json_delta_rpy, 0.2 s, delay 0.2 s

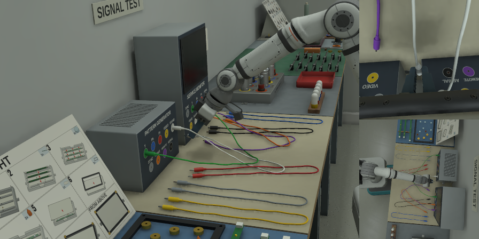R 666 -122 72, 58 -7 -82, 12 99 0, 11. Camera 380 1316 631, 21 -92 -33, -98 -20 -7

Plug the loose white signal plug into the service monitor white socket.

{"arm": {"position": {"x": -7.2, "y": -40.6, "z": 23.6}, "rotation": {"roll": 0.0, "pitch": -0.1, "yaw": -0.3}, "grip": 0.00}}
